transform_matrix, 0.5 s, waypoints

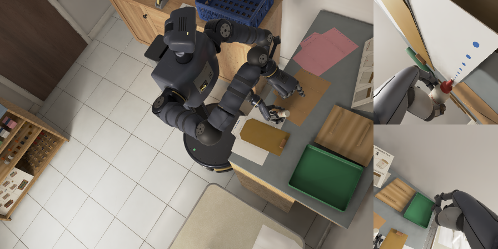R 508 35 1351, 0 0 -100, 100 0 0, 0, tips 33 78 95, 28 107 124, 6 40 64, -10 38 58, -22 37 54. L 454 137 845, 84 50 -23, -41 85 33, 32, tips 14 -20 124, 23 -67 126, 6 -68 125, -10 -43 56, -22 -42 51. Base. Camera 717 -478 2454, -40 18 -90, 81 53 -25
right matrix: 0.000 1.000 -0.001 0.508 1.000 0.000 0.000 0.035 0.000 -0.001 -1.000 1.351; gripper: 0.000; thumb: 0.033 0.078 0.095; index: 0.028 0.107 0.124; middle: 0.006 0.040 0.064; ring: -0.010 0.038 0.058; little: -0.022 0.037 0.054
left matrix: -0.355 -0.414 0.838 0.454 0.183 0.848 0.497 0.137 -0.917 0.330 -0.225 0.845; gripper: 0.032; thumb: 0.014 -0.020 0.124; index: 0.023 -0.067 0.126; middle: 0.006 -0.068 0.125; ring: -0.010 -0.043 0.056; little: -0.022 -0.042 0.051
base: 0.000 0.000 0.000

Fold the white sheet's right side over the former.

right matrix: 0.000 1.000 0.000 0.508 1.000 0.000 0.000 0.036 0.000 0.000 -1.000 1.351; index: 0.029 0.111 0.122; middle: 0.006 0.041 0.064; little: -0.022 0.038 0.054
left matrix: -0.354 -0.415 0.838 0.424 0.184 0.848 0.497 0.136 -0.917 0.330 -0.224 0.845; gripper: 0.018; thumb: 0.016 -0.033 0.122; index: 0.023 -0.061 0.124; middle: 0.006 -0.062 0.123; ring: -0.010 -0.043 0.055; little: -0.021 -0.042 0.051
